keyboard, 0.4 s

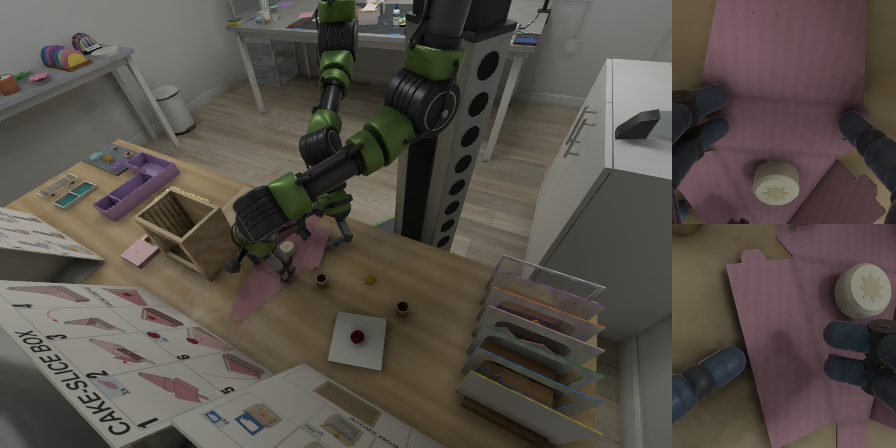R -109 579 464, -44 81 -38, -88 -29 39, 46, tips 0 -32 129, 12 31 131, -12 31 130. L -215 575 400, 4 100 5, -86 1 51, 73, tips 0 45 145, 12 -45 146, -12 -45 147. Base. Camera 593, -8 74 67, 99 10 0

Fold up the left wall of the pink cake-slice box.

R> a9 r3 w2
